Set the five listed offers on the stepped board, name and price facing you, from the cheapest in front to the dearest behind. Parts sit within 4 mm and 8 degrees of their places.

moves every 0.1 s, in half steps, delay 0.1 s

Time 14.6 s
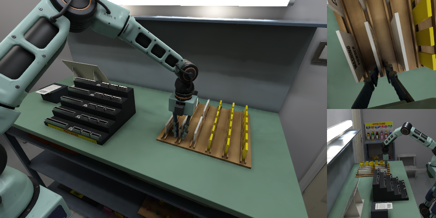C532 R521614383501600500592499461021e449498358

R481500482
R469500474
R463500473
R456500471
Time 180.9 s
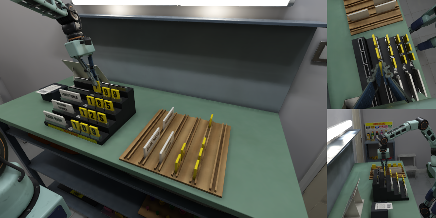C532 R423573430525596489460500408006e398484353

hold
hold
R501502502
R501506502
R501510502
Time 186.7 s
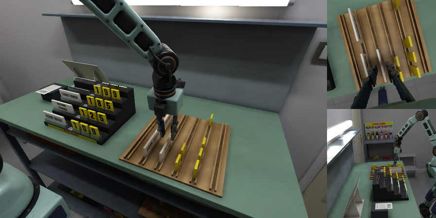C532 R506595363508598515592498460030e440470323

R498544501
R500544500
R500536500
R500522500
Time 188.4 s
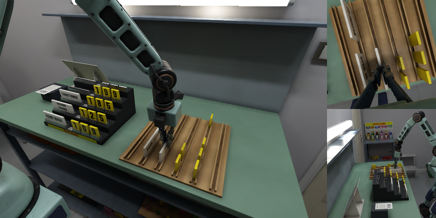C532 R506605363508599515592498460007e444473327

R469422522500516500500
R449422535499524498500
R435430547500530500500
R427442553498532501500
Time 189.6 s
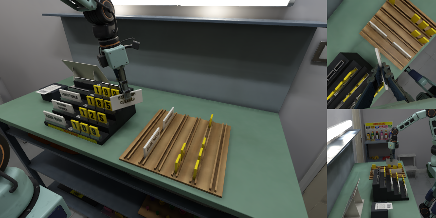C532 R464569393516598508552499415007e417464316

R416474561501534502500e472510535
R416476561501534502500
R412476562501534502500
R413480561500532500500
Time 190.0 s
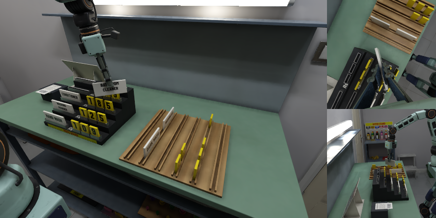C532 R445563407517598504528499404007e411466324

R412482562500532500500
R413486564503534500500
R411490565503534500500
R412496562501532502500
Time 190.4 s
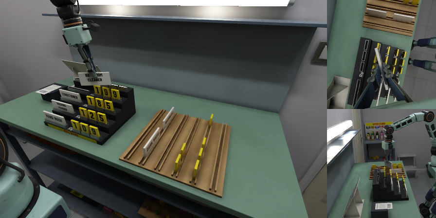C532 R425559421518598500503499400007e404471335

R413502561501532502500
R414510563501534502500
R416522561500534500500
R430542553502528499500
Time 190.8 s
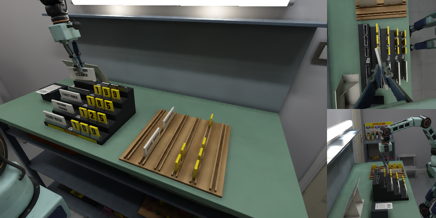C532 R405559435516599495478499403007e395482350

R444556542503524500500
R466554525
R486544511501506502500
R497524502501502502500
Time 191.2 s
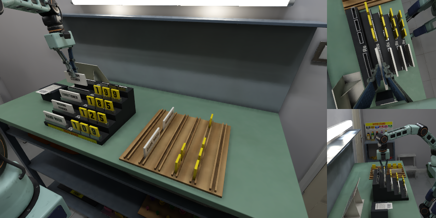C532 R393570444516598493461500408007e389495361

hold
hold
hold
hold
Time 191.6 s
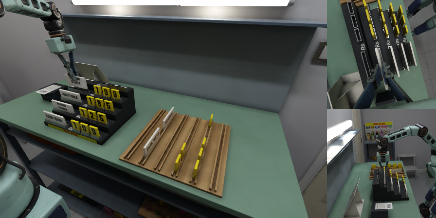C532 R392573444515599493461500408007e389496362

R502502499
R500506500
R500510500
R500512500
R500512500
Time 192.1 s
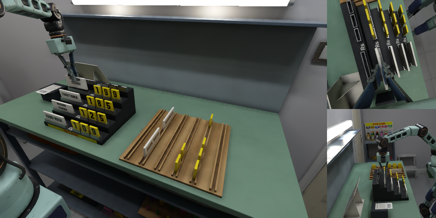C532 R393574444515599493461500408007e389496362

R500510500
R500510500
R500512500
R500512500
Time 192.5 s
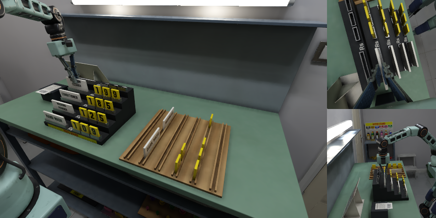C532 R393577444515599493461500408007e389496362

R500510500
R500510500
R500510500
R500508500
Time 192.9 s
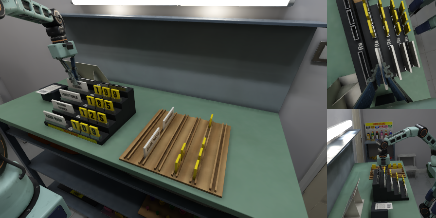C532 R393579444515599493461500408007e388497362

hold
hold
R500502500500500500523
hold
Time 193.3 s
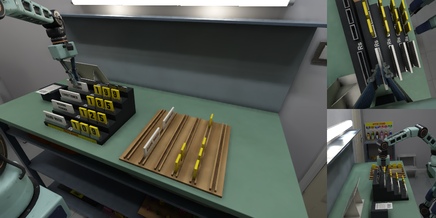C532 R393580444515599493461500408007e388497362

hold
hold
hold
hold
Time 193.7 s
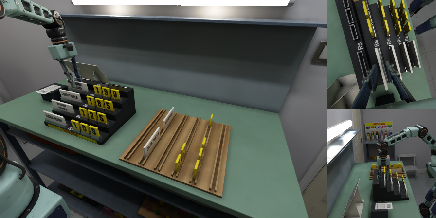C532 R393580444516599493461500408030e388497362

R500494500
R500478500
R506462498500498500500
R526454495500494500500
R551454487499490498500
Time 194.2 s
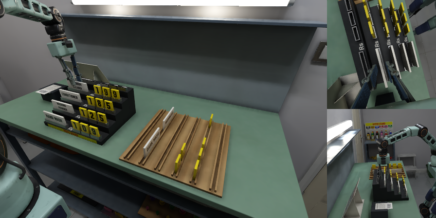C532 R393576444516599493461500408030e389496361

R579464481499482498500
R597474477499474498500
R603484475499470498500
R605490475500470497500
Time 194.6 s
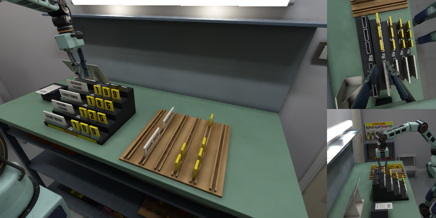C532 R409568440517598495474500403030e396488356

R604496476499470496500
R605498475499470496500
R604502476500472497500
R605504475500472497500
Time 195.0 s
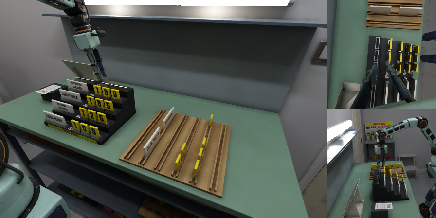C532 R432566435520598499497500400030e404480350

R604506476500470497500
R605510475499470496500
R605510475499470496500
R602512478500470497500
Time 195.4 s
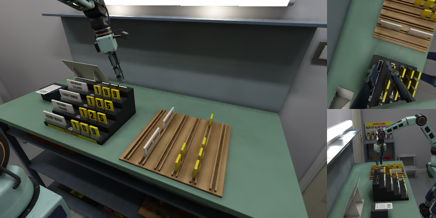C532 R456568429522597504519499402030e414477346

R604512476502472499500
R605514475500472497500
R604516476500470497500
R604520476502470496500
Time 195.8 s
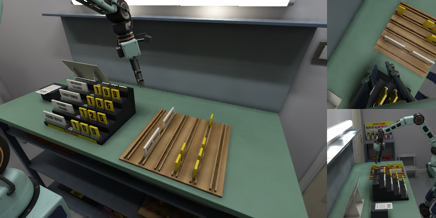C532 R479571424522597509540499408030e423476344

R605520475503470498500
R604520476503470498500
R605522478502470496500
R602524478502470496500
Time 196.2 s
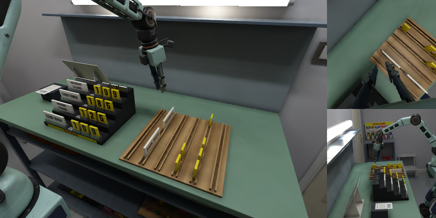C532 R502575418521597515560499420030e436478343

R601526476502470499500
R601526476503472498500
R602530478503472498500
R599530477503470498500
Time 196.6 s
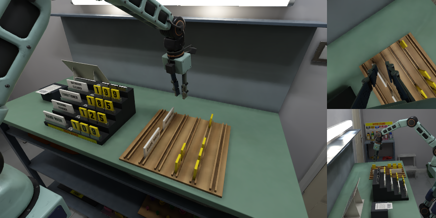C532 R525581413519596520576498435030e451484342

R601534476503470498500
R599536477503472498500
R593540480503476498500
R579540481503484498500
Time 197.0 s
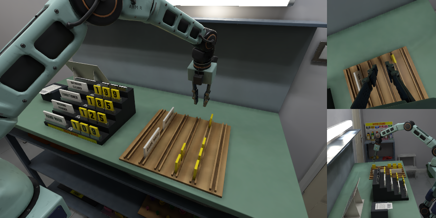C532 R547588408515596525589499454030e469496340

R548532487503492498500
R522520495
hold
hold
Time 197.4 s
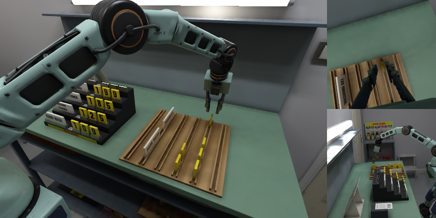C532 R559595405513595528592498461030e479506338

R500500500
hold
R500506500
R501518502
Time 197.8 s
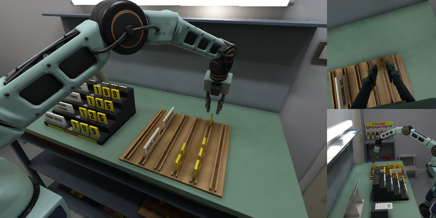C532 R559596405514595528592498461030e478506338

R501532502
R501542502
R500542500
R499534498
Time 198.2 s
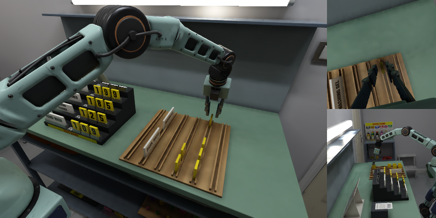C532 R559602405514595528592498461030e480509339

R500520500
hold
R500502500
R500500500500500500470
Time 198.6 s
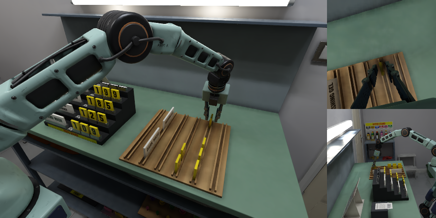C532 R559607405514595528592498461030e481511339

hold
hold
hold
hold
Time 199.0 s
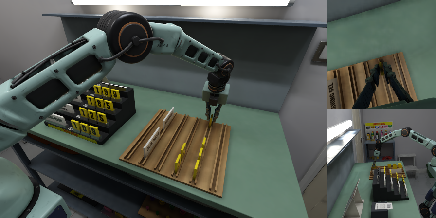C532 R559607405514595528592498461008e481511339

hold
hold
R500486500
R500466500
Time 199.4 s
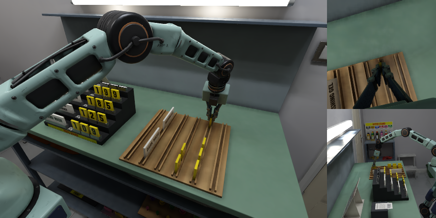C532 R559607405514595528592498461006e481511339

R490444500500506500500
R477428506498514501500
R456426512498524501500
R440436517498532501500
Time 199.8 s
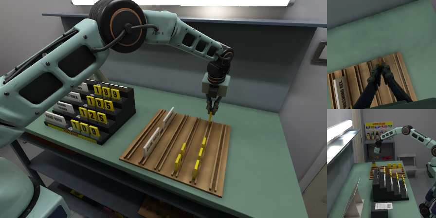C532 R557596405515595527590498456006e476504339

R428446519498536501500
R424454520498538501500
R421460519498538501500
R419466521498536501500
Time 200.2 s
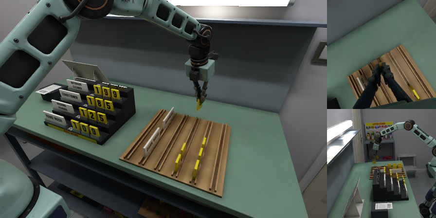C532 R542583410521595522575499434006e461491342

R418468522498536501500
R418470522498536501500
R417474520500536500500
R415476521500538500500
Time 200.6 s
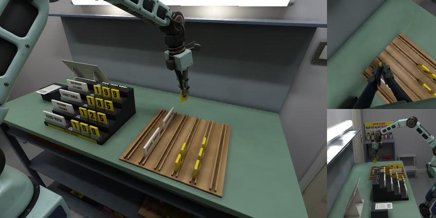C532 R524576414526595516554499416006e445483345

R415476521498538501500e432492518
R413478523498538501500
R413480523500538500500
R415480521499538498500
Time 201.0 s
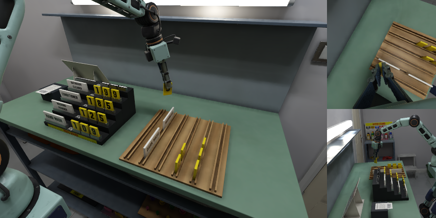C532 R505570419529595508529499404006e430480348

R413482523498538501500
R413484523498536501500
R415486521500536500500
R413486523500538500500
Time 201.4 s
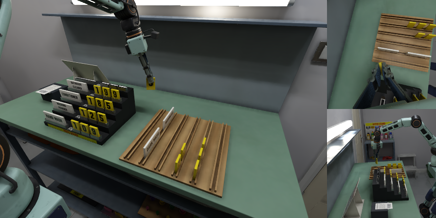C532 R486566424531595499501499400006e419481351

R413488523500538500500
R413492523500536500500
R412496521500532500500
R417502520500526500500
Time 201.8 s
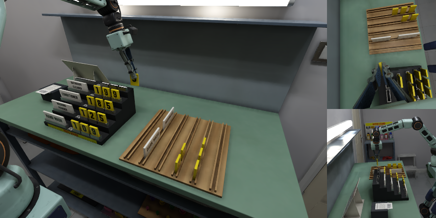C532 R466563429530595491473500404006e411484355

R438508516500516500500
R466514509
R488510504
hold
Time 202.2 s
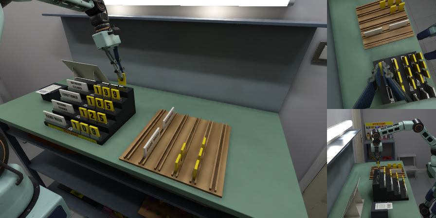C532 R453565433529595488460500408006e405488358

hold
hold
R500502500
R500504500
R500508500
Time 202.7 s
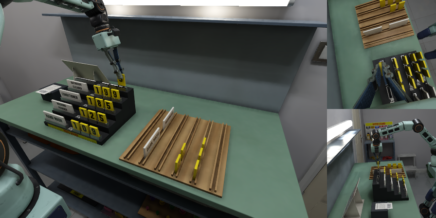C532 R452565433529595488461500408006e405488358

R502510499
R500510500
R499510498
R499512498
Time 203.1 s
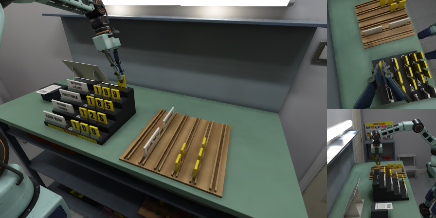C532 R453567433529595488461500408006e405488359

R500512500
R500510500
R500510500
R500510500
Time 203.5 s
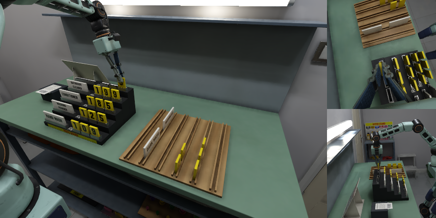C532 R452570433529595488461500408006e405488359

R500508500
hold
hold
R500500500500500500523
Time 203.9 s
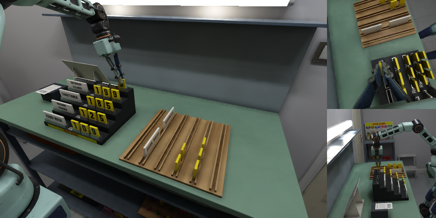C532 R452571433529595488461500408006e405489359

hold
hold
hold
hold
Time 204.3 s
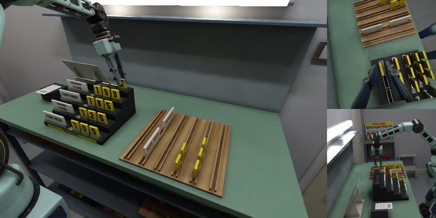C532 R452571433529595488461500408030e405489359

R500484500
R502464499
R509442493501494502500
R519428482501486502500
